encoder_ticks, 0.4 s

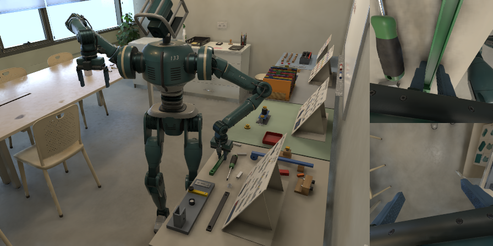R joints -20 138 37 107 -45 84 -142, 389 -253 485, 0 0 -100, 0 100 0, 110. L joints 3 67 -51 119 -131 76 31, 206 320 14, -20 6 -98, -30 -95 0, 21. Torso joints 494. Base. Camera 1547 382 925, -87 -17 -46, -18 98 -3
1825,3618,2464,3261,1534,3008,434,110,2077,2807,1470,3401,561,2914,2404,21,494,0,0,2048

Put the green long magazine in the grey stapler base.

1825,3619,2464,3260,1535,3008,434,110,2076,2805,1469,3399,565,2910,2401,12,494,0,0,2048
